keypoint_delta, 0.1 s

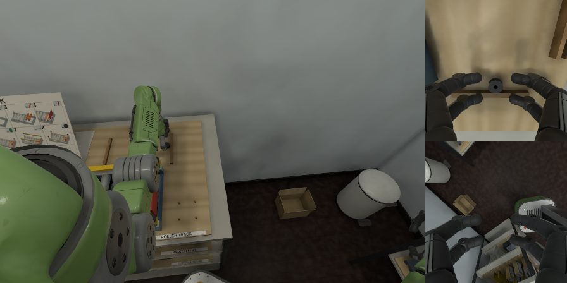R 553 616 128, 0 100 0, -53 0 -85, 42, tips 19 -29 131, 18 29 131, -18 29 130, -18 -29 130. L -222 723 557, 0 100 0, -8 0 100, 41, tips 19 29 131, 18 -29 131, -18 -29 130, -18 29 131. Base. Head 24 52. Camera 1645, 0 79 61, 100 0 0

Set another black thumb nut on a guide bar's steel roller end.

R500500500498500496502500504i500500500m500501499r500500499 L500517499498500500498499500t500499500i500500500m500500500r500500499 B500500500
